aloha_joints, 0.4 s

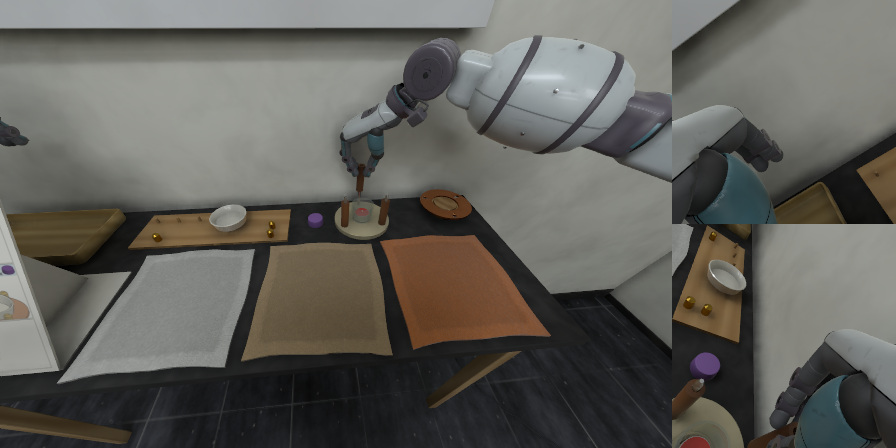R joints 127 50 -81 105 90 -61 -10, 779 -117 134, 15 -7 -99, 46 89 1, 9, tips 22 42 153, 30 70 154, 6 73 155. L joints 79 68 0 106 71 -101 15, 658 558 259, 0 0 -100, -100 0 0, 119, tips 21 13 152, 30 -130 154, 6 -130 154. Torso joints 280. Base. Head -5 42. Camera 261 -7 416, 74 -6 -67, -9 -100 0
[1.379, 1.194, 0.000, 1.842, 1.233, -1.769, 0.257, 1.00, 0.021, 0.013, 0.152, 0.030, -0.130, 0.154, 0.006, -0.130, 0.154, 2.224, 0.864, -1.413, 1.826, 1.572, -1.069, -0.172, 0.08, 0.022, 0.042, 0.153, 0.030, 0.070, 0.154, 0.006, 0.073, 0.155, 0.280, 0.000, 0.000, 0.000, -0.087, 0.733]

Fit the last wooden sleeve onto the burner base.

[1.379, 1.194, 0.000, 1.842, 1.233, -1.769, 0.257, 1.00, 0.021, 0.013, 0.152, 0.030, -0.130, 0.154, 0.006, -0.130, 0.154, 2.208, 0.867, -1.416, 1.831, 1.558, -1.056, -0.172, 0.00, 0.022, 0.052, 0.151, 0.030, 0.065, 0.152, 0.006, 0.067, 0.153, 0.280, 0.000, 0.000, 0.000, -0.087, 0.733]
